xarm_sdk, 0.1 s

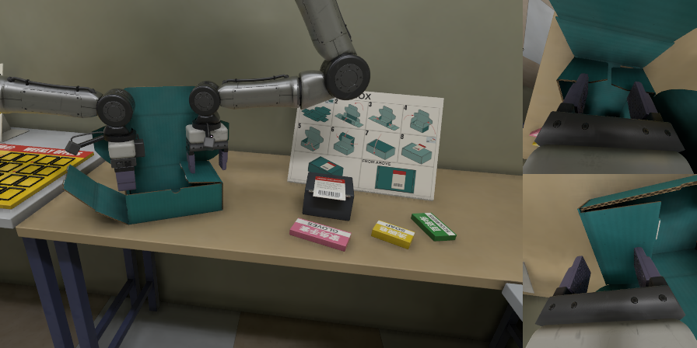R 53 -108 100, 0 0 -100, -24 97 0, 70. L 6 84 86, 0 0 -100, 97 24 0, 63. Base. Camera -771 -122 457, 90 -14 -42, -13 -99 5
right.set_servo_cartesian([52.6, -108.1, 99.7, 179.9, 0.1, -165.9])
right.set_gripper_position(635)
left.set_servo_cartesian([5.8, 84.0, 85.6, -179.8, 0.2, 103.6])
left.set_gripper_position(574)
base.move(0.0, 0.0, 0.0)

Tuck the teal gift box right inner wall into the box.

right.set_servo_cartesian([50.3, -103.4, 76.2, 179.8, 0.0, -165.9])
right.set_gripper_position(638)
left.set_servo_cartesian([3.7, 84.9, 77.8, -180.1, 0.0, 103.6])
left.set_gripper_position(590)
base.move(0.0, 0.1, 0.0)
